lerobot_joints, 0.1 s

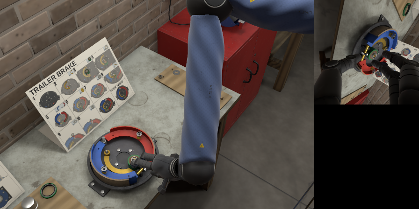R joints 101 -11 -134 103 -74 -28 -149, 741 67 110, 61 -27 -74, 78 5 63, 42, tips 0 -26 177, 15 52 178, -15 25 178. Torso joints 896. Base. Camera 519 645 1140, 21 -63 -74, -95 -30 -1
{"j1.pos": 101.0, "j2.pos": -10.9, "j3.pos": -134.3, "j4.pos": 102.9, "j5.pos": -74.3, "j6.pos": -28.0, "j7.pos": -149.5, "grip.pos": 28, "thumb_x.pos": 0.0, "thumb_y.pos": -26.2, "thumb_z.pos": 177.1, "index_x.pos": 15.2, "index_y.pos": 52.1, "index_z.pos": 177.6, "middle_x.pos": -15.2, "middle_y.pos": 25.0, "middle_z.pos": 178.1, "t1.pos": 896.0, "forward.pos": 0.0, "left.pos": 0.0, "turn_left.pos": 0.0}

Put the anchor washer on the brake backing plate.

{"j1.pos": 101.3, "j2.pos": -10.4, "j3.pos": -133.6, "j4.pos": 102.5, "j5.pos": -74.5, "j6.pos": -26.6, "j7.pos": -149.4, "grip.pos": 30, "thumb_x.pos": 0.0, "thumb_y.pos": -33.0, "thumb_z.pos": 173.5, "index_x.pos": 15.2, "index_y.pos": 48.2, "index_z.pos": 176.1, "middle_x.pos": -15.2, "middle_y.pos": 32.0, "middle_z.pos": 172.6, "t1.pos": 896.3, "forward.pos": 0.1, "left.pos": 0.0, "turn_left.pos": 0.0}
